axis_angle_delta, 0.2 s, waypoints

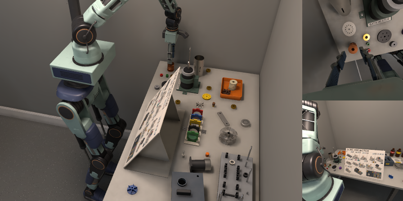R 351 364 86, 0 1 -100, 5 -100 -1, 54. Base. Camera 697 -1123 1109, -22 71 -66, 95 30 0

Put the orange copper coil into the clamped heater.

position: -0.1 -0.1 -1.5
base: 0.0 0.0 0.0
